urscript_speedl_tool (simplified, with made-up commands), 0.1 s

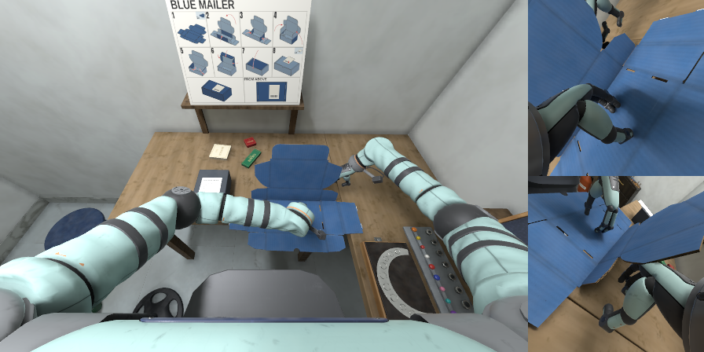R 280 618 406, 9 100 -5, -99 9 8, 29, tips 13 11 91, 13 68 91, 5 37 63. L 126 645 275, 0 100 -7, -28 -7 -96, 42, tips 13 -13 104, 18 -67 105, 3 -67 105. Base. Head 0 52. Camera 661, 0 81 59, 100 0 0

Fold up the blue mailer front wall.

right: speedl(in_tool([0.072, -0.195, -0.016, -0.35, -0.16, 0.81]), a=5)
right: rq_move(163)
right: set_thumb([0.000, 0.000, 0.000])
right: set_index([0.000, 0.000, 0.000])
right: set_middle([0.000, 0.000, 0.000])
left: speedl(in_tool([-0.004, -0.005, -0.015, 0.00, 0.00, 0.00]), a=5)
left: rq_move(106)
left: set_thumb([0.000, 0.048, -0.001])
left: set_index([-0.001, -0.033, 0.000])
left: set_middle([-0.001, -0.032, 0.000])
set_base([0.000, 0.000, 0.00])
set_head([0.00, 0.00])
